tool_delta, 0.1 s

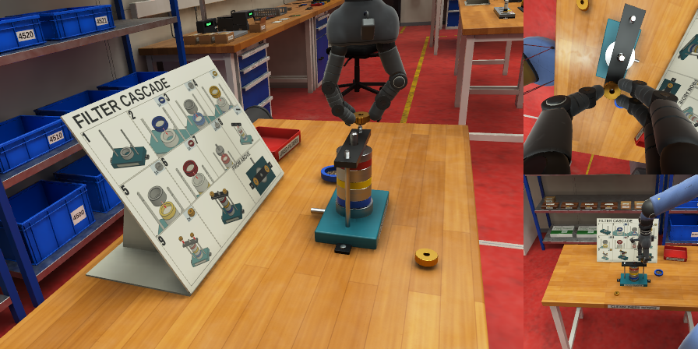R 151 228 742, 0 100 0, -99 0 16, 21, tips 0 -23 177, 15 21 179, -15 20 177. Base. Camera 1254, -4 41 91, 100 9 0

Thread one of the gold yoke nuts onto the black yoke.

R497500502500500500485t500510497i500490497m500493498 B500500500
